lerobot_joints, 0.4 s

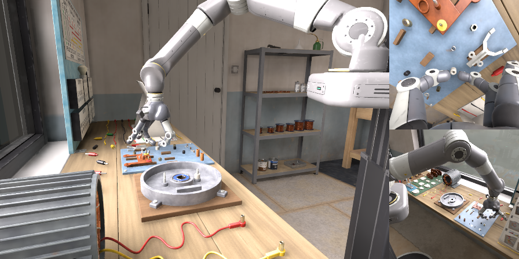R joints 20 61 24 82 -45 52 19, 691 -52 18, 0 -1 -100, 96 -29 0, 14, tips 0 -20 158, 30 119 162, 0 18 160, -30 125 157. Torso joints 902. Base. Camera 339 792 286, 23 -95 -22, -97 -23 0
{"j1.pos": 20.5, "j2.pos": 61.1, "j3.pos": 24.3, "j4.pos": 81.7, "j5.pos": -45.2, "j6.pos": 51.6, "j7.pos": 18.7, "grip.pos": 9, "thumb_x.pos": 0.0, "thumb_y.pos": -20.0, "thumb_z.pos": 158.2, "index_x.pos": 30.3, "index_y.pos": 118.6, "index_z.pos": 162.2, "middle_x.pos": 0.0, "middle_y.pos": 17.7, "middle_z.pos": 160.4, "ring_x.pos": -30.3, "ring_y.pos": 124.7, "ring_z.pos": 157.0, "t1.pos": 902.3, "forward.pos": 0.0, "left.pos": 0.0, "turn_left.pos": 0.0}

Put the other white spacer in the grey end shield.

{"j1.pos": 20.4, "j2.pos": 61.5, "j3.pos": 24.1, "j4.pos": 81.5, "j5.pos": -45.2, "j6.pos": 51.1, "j7.pos": 18.9, "grip.pos": 5, "thumb_x.pos": 0.0, "thumb_y.pos": -15.0, "thumb_z.pos": 158.2, "index_x.pos": 30.3, "index_y.pos": 124.3, "index_z.pos": 156.6, "middle_x.pos": 0.0, "middle_y.pos": 12.7, "middle_z.pos": 160.4, "ring_x.pos": -30.3, "ring_y.pos": 125.0, "ring_z.pos": 157.2, "t1.pos": 902.3, "forward.pos": 0.1, "left.pos": 0.0, "turn_left.pos": 0.0}
